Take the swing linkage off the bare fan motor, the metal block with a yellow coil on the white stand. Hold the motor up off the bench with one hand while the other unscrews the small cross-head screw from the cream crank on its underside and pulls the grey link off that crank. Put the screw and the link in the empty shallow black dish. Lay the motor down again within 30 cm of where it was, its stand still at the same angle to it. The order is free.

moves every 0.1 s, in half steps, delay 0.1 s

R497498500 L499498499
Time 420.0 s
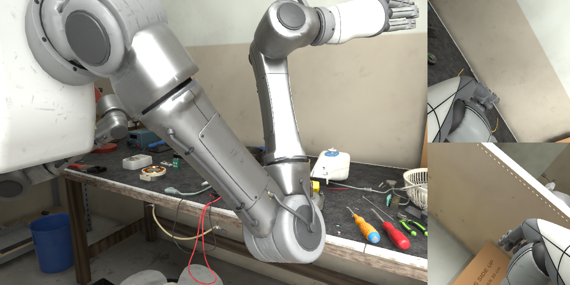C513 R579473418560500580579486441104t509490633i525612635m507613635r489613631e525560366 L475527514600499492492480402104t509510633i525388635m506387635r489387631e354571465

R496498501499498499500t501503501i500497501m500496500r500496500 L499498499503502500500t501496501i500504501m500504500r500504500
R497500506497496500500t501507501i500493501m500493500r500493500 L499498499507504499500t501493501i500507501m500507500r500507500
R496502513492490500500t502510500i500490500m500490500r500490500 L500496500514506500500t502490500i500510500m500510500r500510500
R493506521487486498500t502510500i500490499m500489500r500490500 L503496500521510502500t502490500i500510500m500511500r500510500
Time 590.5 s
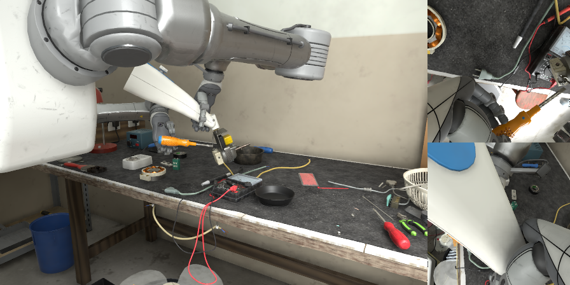C513 R489541493497588453468543584004t518543630i525566633m506559631r489567629e543490419 L466552497532506405509400496017t516468633i525436635m506433634r489434630e371528511

Rt491524489 L500496503504508501500t493464484
Rt491524489 Lt493464484
Rt491524489 Lt493464484
Rt491524489 Lt493464484
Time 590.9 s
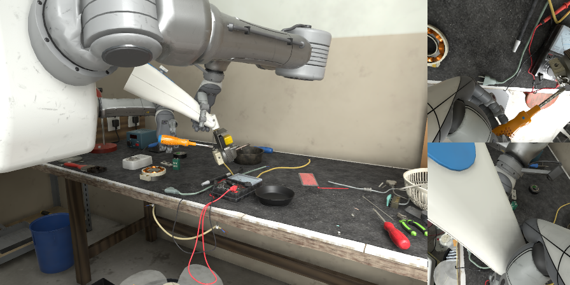C513 R489541493497588453468543584004t518543630i525566633m506559631r489567629e543490419 L466552500523510403510401492017t516468633i525436635m506433634r489434630e376524512

Rt491524489 L500500492499492499500t493464484
Rt491524489 L502502484497486497500t493464484
Rt491524489 L499504482496484496500t493464484
Rt491524489 L499504484496486496500t493464484
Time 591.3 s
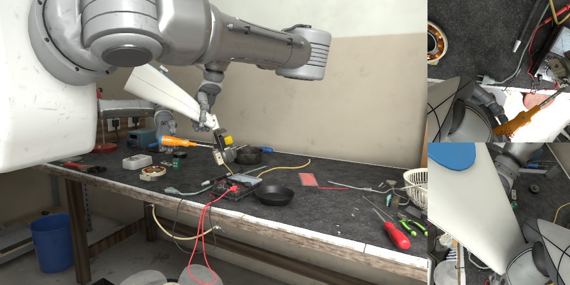C513 R489541493497588453468543584004t518543630i525566633m506559631r489567629e543490419 L467552499527509404509401493017t516468633i525436635m506433634r489434630e374526512

Rt491524489 L499504490t493464484
Rt491524489 L500502494499496499500t493464484
Rt491524489 L501500499t493464484
Rt491524489 Lt493464484
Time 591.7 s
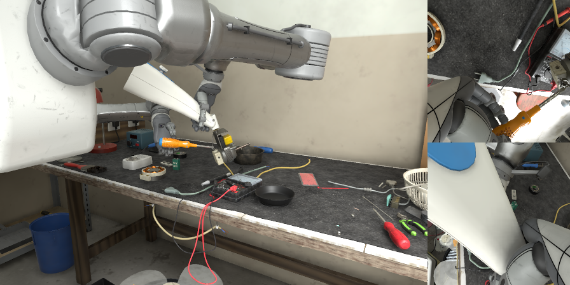C513 R489541493497588453468543584004t518543630i525566633m506559631r489567629e543490419 L467554497534507406508400496017t516468633i525436635m506433634r489434630e370529510

Rt491524489 L500498500t493464484
Rt491524489 Lt493464484
Rt491524489 Lt493464484
Rt491524489 L500498497t493464484
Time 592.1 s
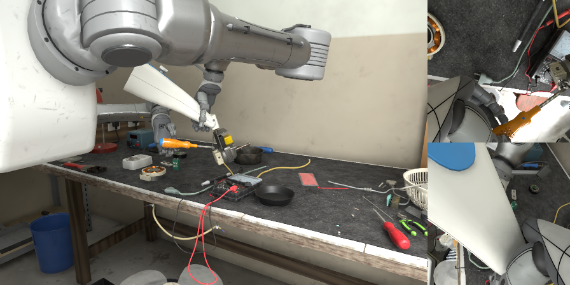C513 R489541493497588453468543584004t518543630i525566633m506559631r489567629e543490419 L467554498534507406507400496017t516468633i525436635m506433634r489434630e371529510

Rt491524489 L501500496t493464484
Rt491524489 Lt493464484
Rt491524489 Lt493464484
Rt491524489 Lt493464484
Rt491524489 Lt493464484
Rt491524489 Lt493464484
Rt491524489 L499498496500498500500t493464484
Rt491524489 L499500487497490500500t493464484
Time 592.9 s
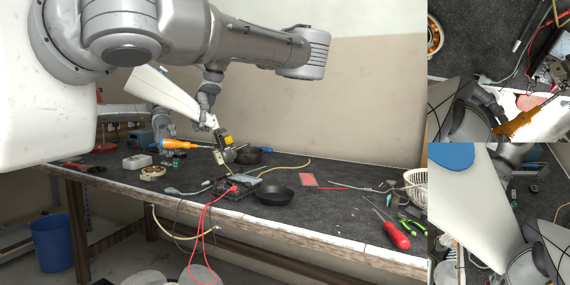C513 R489541493497588453468544584004t518543630i525566633m506559631r489567629e543490419 L467554497534507406507400496017t516468633i525436635m506433634r489434630e371529510

Rt491524489 L500500477494482500500t493464484
Rt491524489 L500500469492474497500t493464484
Rt491524489 L503500466489470497500t493463484
Rt491524489 L503500463489468497500t493463484
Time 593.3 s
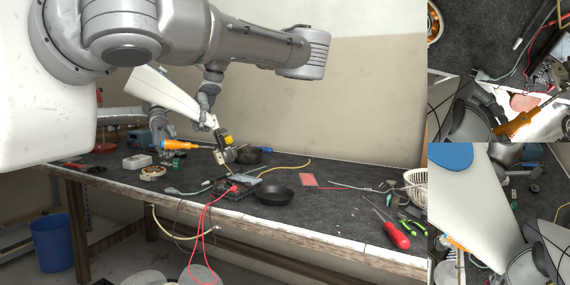C513 R489541493497588453468544584004t518543630i525566633m506559631r489566629e543490419 L468554494544503410507400500017t516468633i525437635m506433634r489434630e365533508

Rt491524489 L508498462486466497500t493463483
Rt491524489 L509498461486464497500t493463483
Rt491524489 L512496463486464497500t493463483
Rt491524489 L513496465487466496500t493463483
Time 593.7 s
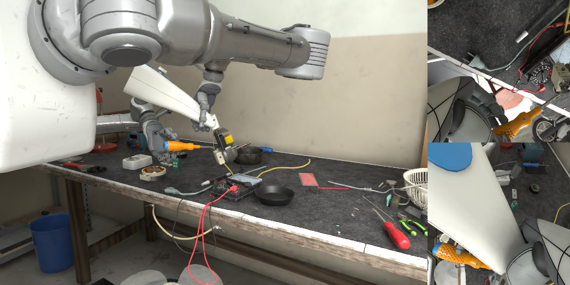C513 R489541493497588453468544584004t518543630i525566633m506559631r489566629e543490419 L470554488564495424503400509017t516468633i525437635m506433634r489434630e356540502

Rt491524489 L516496465487466496500t493463483
Rt491524489 L517494466487466496500t493463483
Rt491524489 L519494468485466496500t493463483r501504499
Rt491524489 L520494469485466496500t493463483e491534465
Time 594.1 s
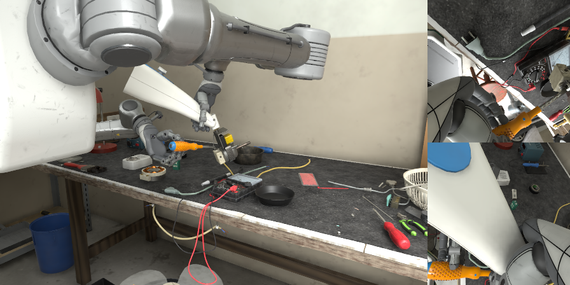C513 R489541493497588453468544584004t518543630i525566633m506559631r489566629e543490419 L474554482581487442497402518017t516468633i525437635m506433634r489435630e349547496

Rt491524489 L523492469487466496500t493463483r500503499e495532466
Rt491524489 L524490471489466497500t493463483
Rt491523489 L523492475489468497500t493463483
Rt491524489 L522492479489472497500t493463483r500504499
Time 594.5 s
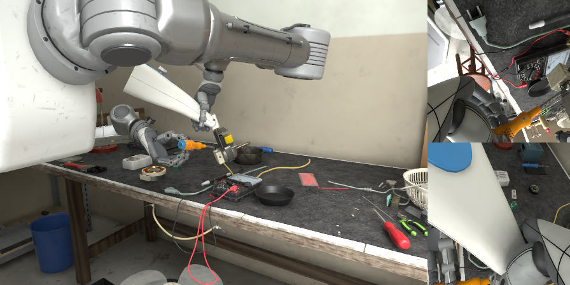C513 R489541493497588453468544584004t518543630i525566633m506559631r489566629e543490419 L479552477592481465489404525017t516468633i525437635m506433634r489434630e347553489

Rt491523489 L521492482489474497500t493463483
Rt491523490 L520490483492476497500t493463483
Rt491523490 L520490486492478497500t493463483
Rt491523490 L520492486490476498500t493463483
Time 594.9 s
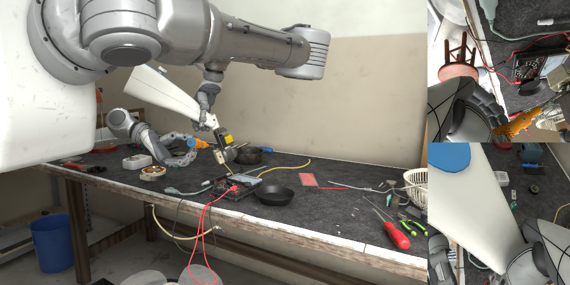C513 R489541493497588454468543584004t518543630i525566633m506559631r489566629e543490419 L484551474596476485481406529017t516468633i525437635m506433634r489434630e348556485

Rt491524489 L521492485490476498500t493463483
Rt491524489 L524490485490474498500t493463483
Rt491524489 L528486486489470497500t493463483
Rt491524489 L530488488489466497500t493463483
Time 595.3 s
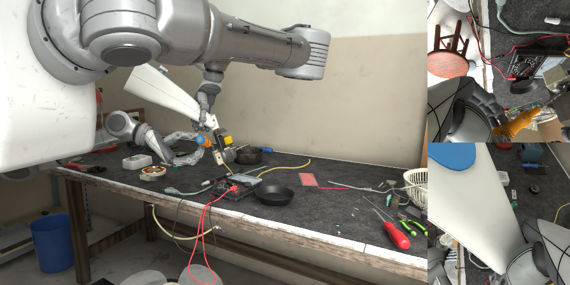C513 R489541493497588453468543584004t518543630i525566633m506559631r489567629e543490419 L489549473597474503474408531017t516468633i525437635m506433634r489434631e353563479

Rt491524489 L531486489487466496500t493463483
Rt491524489 L531486492487466496500t493463483
Rt491524489 L530486493487468498500t493463483
Rt491524489 L525488498490470498500t493463483
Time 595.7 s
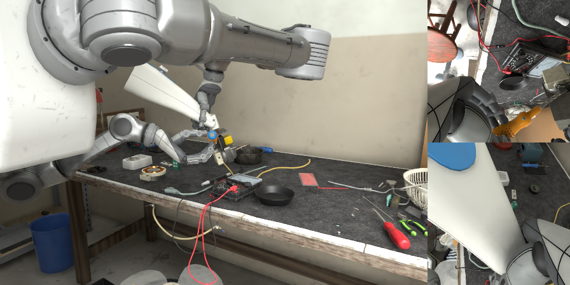C513 R489541493497588453468543584004t518543630i525566633m506559631r489567629e543490419 L495547472592472528464412532017t516468633i525437635m506433634r489434631e364573461

Rt491524489 L521488499490476498500t493463483
Rt491524489 L511492497494486500500t493463483
Rt491524489 L501496496497494500500t493463483
Rt491524489 Lt493463483
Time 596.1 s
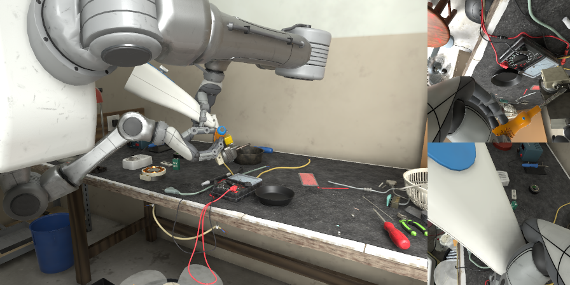C513 R489541493497588453468543584004t518543630i525566633m506559631r489567629e543490419 L500545473586474544458415531017t516468633i525437635m506433634r489434631e375577447

Rt491524489 Lt493463483
Rt491524489 Lt493463483
Rt491524489 L497494497t493463483
Rt491524489 L497492497t493463483
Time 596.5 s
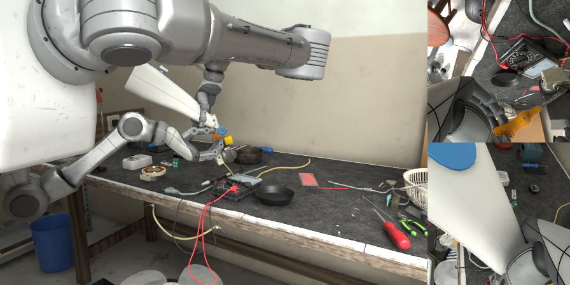C513 R489541493496588453468543584004t518543630i525566633m506559631r489567629e543490419 L500545473585474545458415531017t516468633i525437635m506433634r489434631e375578446

Rt491524489 L496488496t493463483
Rt491524489 L494488494501502499500t493463483
Rt491524489 L483492491506512500500t493463483
Rt491524489 L472500488508522503500t493463483
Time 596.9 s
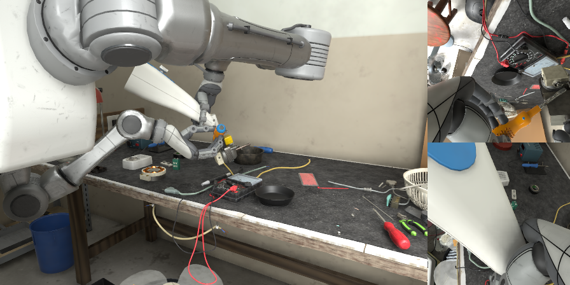C513 R489541493497588453468543584004t518543630i525566633m506559631r489567629e543490419 L499543472586474544458415531017t516468633i525437635m506433634r489434631e375578446

Rt491524489 L462506492511530503500t493463483
Rt491524489 L462510498513534502500t493463483
Rt491524489 L462510504514538503500t493463483
Rt491524489 L463510508514538503500t493463483
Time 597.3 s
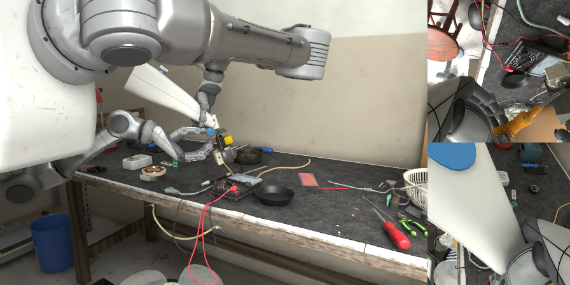C513 R489541493497588453468543584004t518543630i525566633m506559631r489567629e543490419 L492545470594473523467411532017t516468633i525437635m506433634r489434631e364573461

Rt491524489 L463510511514538503500t493463483
Rt491524489 L463510514513536504500t493463483
Rt491524489 L463510516513536504500t493463483
Rt491524489 L466508519514536503500t493463483
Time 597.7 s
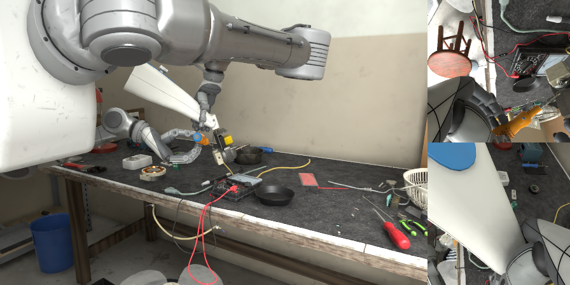C513 R489541493497588453468543584004t518543630i525566633m506559631r489567629e543490419 L486547471597475499476408531017t516468633i525437635m506433634r489434631e351561481

Rt491524489 L467508521514536503500t493463483
Rt491524489 L471506522514536503500t493463483
Rt491524489 L471506522514536503500t493463483
Rt491524489 L474504525514536503500t493463483
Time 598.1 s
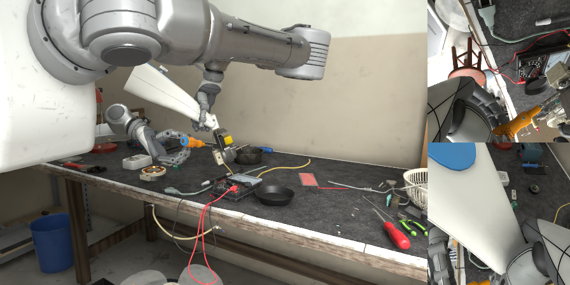C513 R489541493497588453468543584004t518543630i525566633m506559631r489567629e543490419 L480550475594479472487405527017t516468633i525437635m506433634r489434631e345551491

Rt491524489 L476506527514536503500t493463483
Rt491524489 L478504527514536503500t493463483
Rt491524489 L481502524511532503500t493463483
Rt491524489 L486500522510528502500t493463483
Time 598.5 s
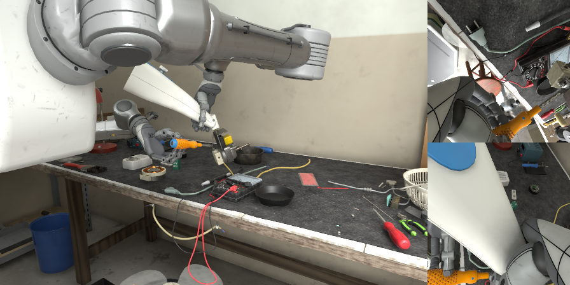C513 R489541493497588453468543584004t518543630i525566633m506559631r489567629e543490419 L473551480582486445496402520017t516468633i525437635m506433634r489434631e346546496

Rt491524489 L491500511507518502500t493463483
Rt491524489 L497498503t493463483
Rt491524489 Lt493463483
Rt491524489 Lt493463483
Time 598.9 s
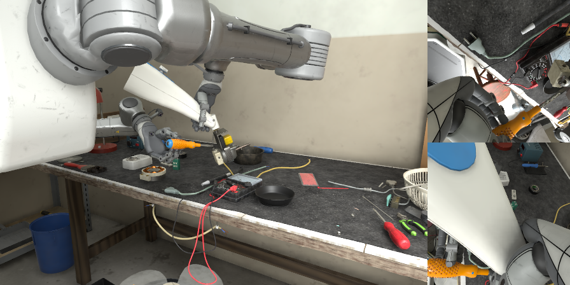C513 R489541493497588453468543584004t518543630i525566633m506559631r489567629e543490419 L472552482576489436499401516017t516468633i525437635m506433634r489434631e349543499

Rt491524489 Lt493463483
Rt491524489 L500500497500498500500t493463483
Rt491524489 L501502496499498499500t493463483
Rt491524489 L501504496497498500500t493463483
Rt491524489 L503502497t493463483
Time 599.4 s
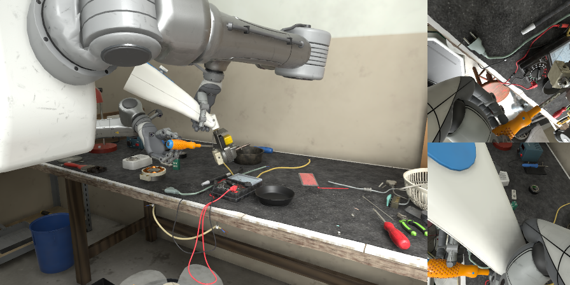C513 R489541493497588453468543584004t518543630i525566633m506559631r489567629e543490419 L472552482577488437498401517017t516468633i525437635m506433634r489434631e349543499

Rt491524489 Lt493463483
Rt491524489 L500500497t493463484
Rt491524489 Lt493463484
Rt491524489 L499500499t493463483
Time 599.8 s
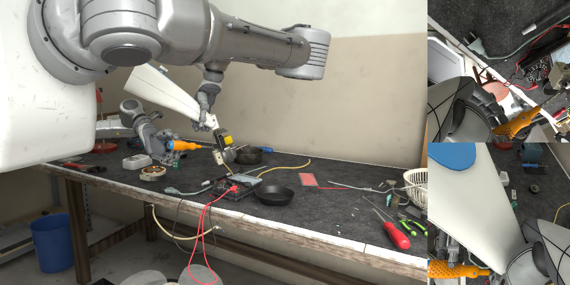C513 R489541493497588453468543584004t518543630i525566633m506559631r489567629e543490419 L472553483577488437499402518017t516468633i525437635m506433634r489434631e349543498

Rt491524489 Lt493463483
Rt491524489 L499500499t493463484
Rt491524489 Lt493463484
Rt491524489 L500500497t493463483
Rt491524489 L501500496t493463483
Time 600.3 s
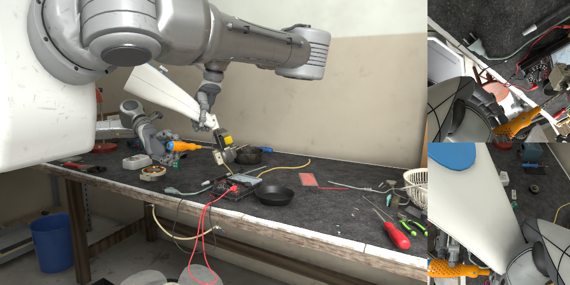C513 R489541493497588453468543584004t518543630i525566633m506559631r489567629e543490419 L472554483577488437499402517017t516468633i525437635m506433634r489434631e349544498

Rt491524489 L501502496t493463483r500505499
Rt491524489 Lt493463483
Rt491524489 Lt493463483
Rt491524489 Lt493463483r500506498
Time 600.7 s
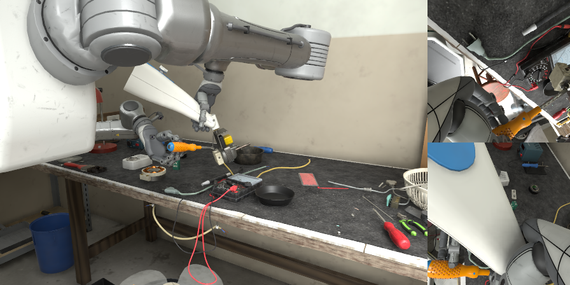C513 R489541493497588453468543584004t518543630i525566633m506559631r489567629e543490419 L473554483577488437499402517017t516468633i525437635m506433634r489434631e349544498

Rt491524489 Lt493463483
Rt491524489 L501498496500498500500t493463483
Rt491524489 L504496490497490500500t493463483
Rt491524489 L510494482493480498500t493463483
Rt491524489 L514494475490474498500t493463483
Rt491524489 L519494471487468498500t493463483
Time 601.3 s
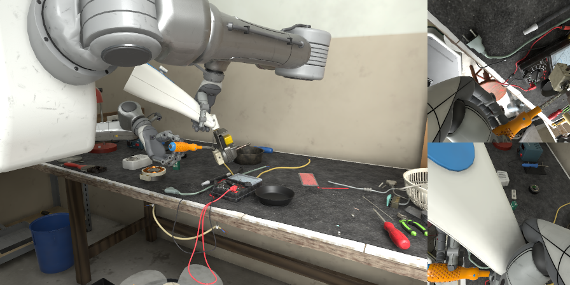C513 R489541493497588453468544584004t518543630i525566633m506559631r489567629e543490419 L474554481581486443497402519017t516468633i525437635m506433634r489434631e348545496

Rt491524489 L522494468486466497500t493463483
Rt491524489 L523492469486466497500t493463483i497513495m500515493r500505498
Rt491524489 L526490472487466496500t493462483
Rt491524489 L526490475487466496500t493462483
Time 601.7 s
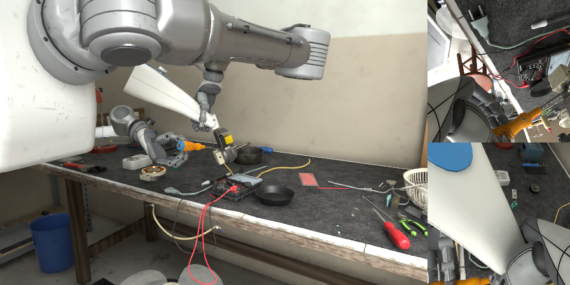C513 R489541493497588453468544584004t518543630i525566633m506559631r489567629e543490419 L479553477591480464490404526017t516468633i525437634m507433634r489435630e346550492

Rt491524489 L524490476486468497500t493462483m499514493r500504499
Rt491524489 L524488479487472498500t493462483
Rt491524489 L526488481489472497500t493462483
Rt491524489 L527488482489472497500t493463483
